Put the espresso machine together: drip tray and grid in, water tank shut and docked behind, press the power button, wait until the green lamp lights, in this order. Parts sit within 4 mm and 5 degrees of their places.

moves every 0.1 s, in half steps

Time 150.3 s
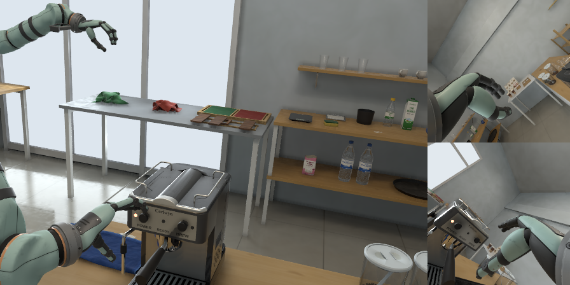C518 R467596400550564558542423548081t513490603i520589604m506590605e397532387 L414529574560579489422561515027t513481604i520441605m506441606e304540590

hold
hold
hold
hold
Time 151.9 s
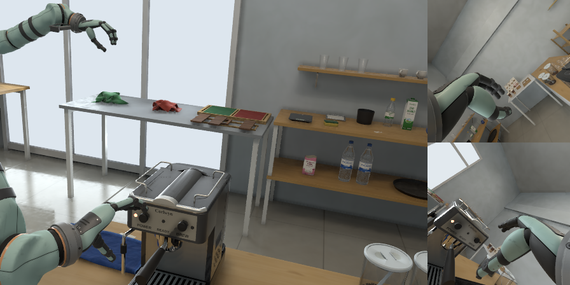C518 R467596400550564558542423548081t513490603i520589604m506590605e397532387 L414529574560579489422561515027t513481604i520441605m506441606e304540590

hold
hold
hold
hold
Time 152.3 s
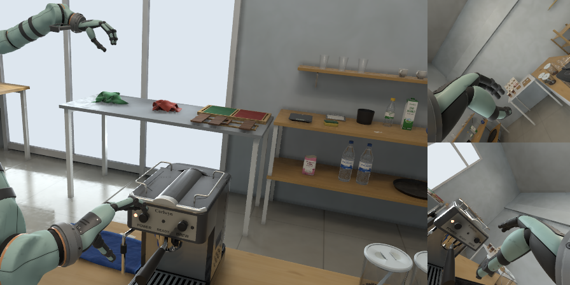C518 R467596400550564558542423548081t513490603i520589604m506590605e397532387 L414529574560579489422561515027t513481604i520441605m506441606e304540590

hold
hold
hold
hold
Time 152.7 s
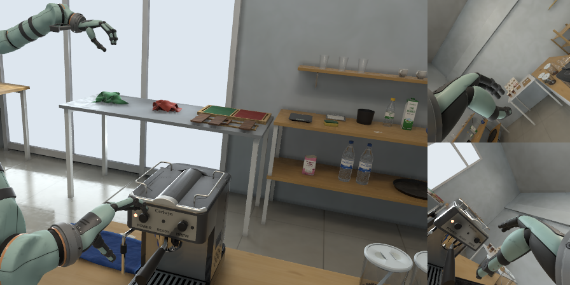C518 R467596400550564558542423548081t513490603i520589604m506590605e397532387 L414529574560579489422561515027t513481604i520441605m506441606e304540590

hold
hold
hold
hold
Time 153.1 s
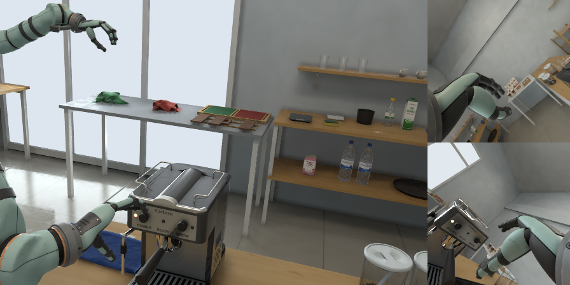C518 R467596400550564558542423548081t513490603i520589604m506590605e397532387 L414529574560579489422561515027t513481604i520441605m506441606e304540590

hold
hold
hold
hold
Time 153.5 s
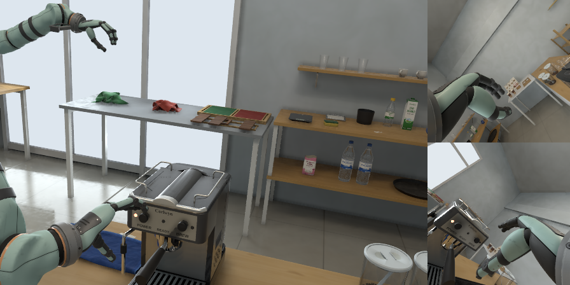C518 R467596400550564558542423548081t513490603i520589604m506590605e397532387 L414529574560579489422561515027t513481604i520441605m506441606e304540590

hold
hold
hold
hold
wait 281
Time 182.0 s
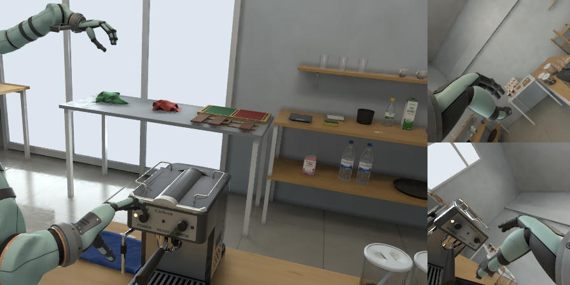C518 R467596400550564558542423548081t513490603i520589604m506590605e397532387 L414529574560579489422561515027t513481604i520441605m506441606e304540590

hold
hold
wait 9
Lt500503500i500497500m500497500
Lt500508500i500491500m500491500
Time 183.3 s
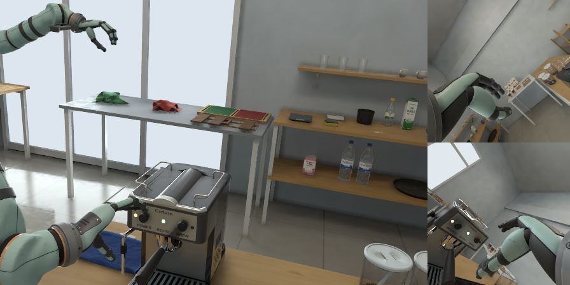C518 R467596400550564558542423548081t513490603i520589604m506590605e397532387 L414529574560579489422561515029t513482605i520440605m506440606e304540590

Lt500514500i500486500m500486500
Lt500517500i500483500m500483500
Lt500519500i500482500m500482500
Lt500518499i500483499m500482500
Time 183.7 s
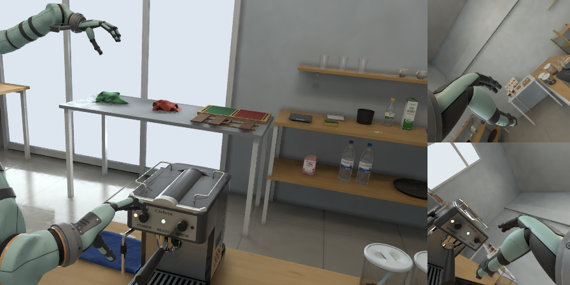C518 R467596400550564558542423548081t513490603i520589604m506590605e397532387 L414529574560579489422561515069t513501605i520419606m506420606e304540590

hold
hold
hold
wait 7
L494496501
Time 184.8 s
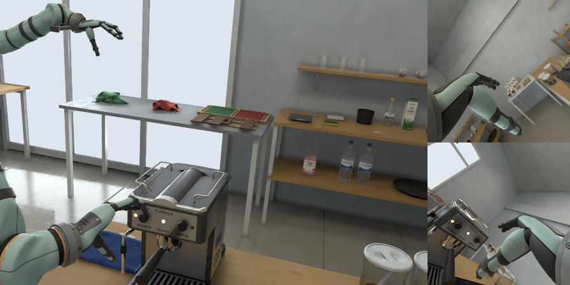C518 R467596400550564558542423548081t513490603i520589604m506590605e397532387 L414529574560579489422561515080t513510603i520411604m506411606e304540590

hold
hold
hold
hold
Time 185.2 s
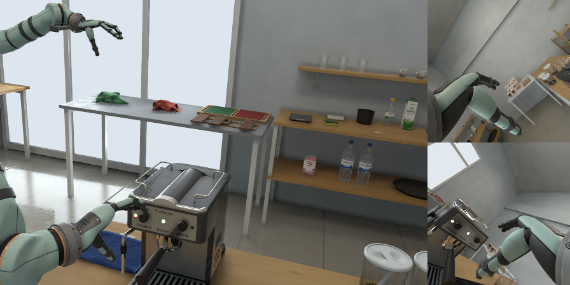C518 R467596400550564558542423548081t513490603i520589604m506590605e397532387 L414529574560579489422561515080t513510603i520411604m506411606e304540590

hold
hold
hold
hold
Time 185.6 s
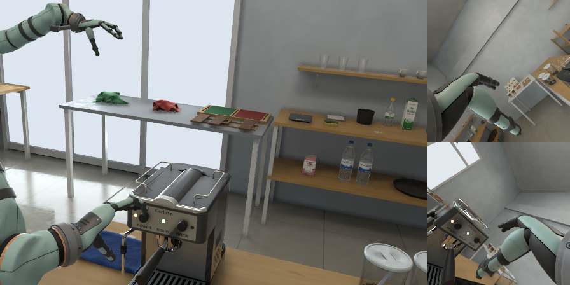C518 R467596400550564558542423548081t513490603i520589604m506590605e397532387 L414529574560579489422561515080t513510603i520411604m506411606e304540590

hold
hold
hold
hold
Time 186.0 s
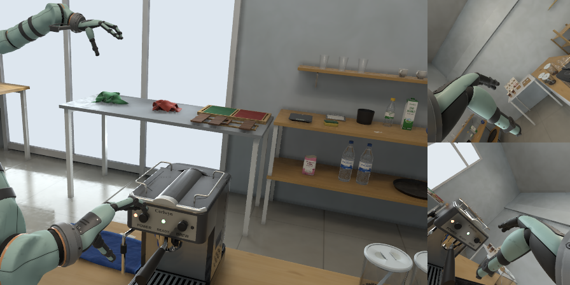C518 R467596400550564558542423548081t513490603i520589604m506590605e397532387 L414529574560579489422561515080t513510603i520411604m506411606e304540590

hold
hold
hold
hold
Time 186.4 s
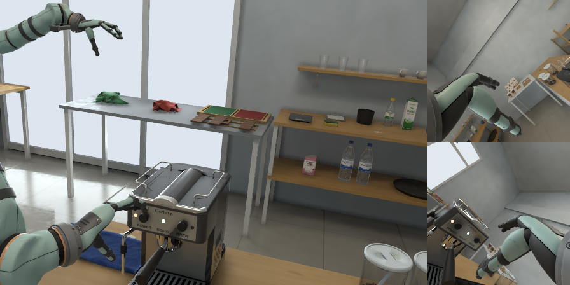C518 R467596400550564558542423548081t513490603i520589604m506590605e397532387 L414529574560579489422561515080t513510603i520411604m506411606e304540590

done
